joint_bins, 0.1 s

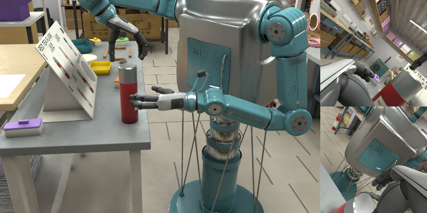R joints 114 24 -95 81 140 -99 -96, 422 -91 229, 0 0 -100, -93 37 0, 76, tips 15 1 125, 21 93 125, 4 93 125. L joints -1 15 -31 127 26 -23 73, 407 -24 117, 18 -98 -2, -98 -18 0, 90, tips 15 6 124, 21 -99 125, 4 -99 125. Torso joints 279. Base. Camera 1007 736 537, -59 -68 -43, -75 66 0

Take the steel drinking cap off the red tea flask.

124 128 128 130 125 131 128 203 128 128 128 128 128 128 128 128 128 130 119 124 123 123 127 125 239 128 128 128 128 128 128 128 128 128 128 128 128 128
